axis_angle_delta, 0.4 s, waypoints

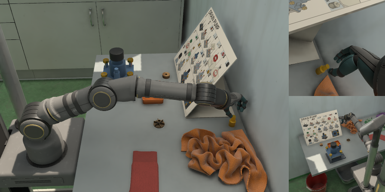R 748 44 72, 32 7 -95, 81 50 31, 30, tips 13 18 104, 18 61 105, 4 61 105. Base. Camera 410 -754 809, 1 77 -63, 100 -3 -1

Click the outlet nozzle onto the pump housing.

position: -0.1 0.4 -1.7; thumb: 0.0 0.0 0.0; index: 0.0 0.0 0.0; middle: 0.0 -0.1 0.0
base: 0.0 0.0 0.0
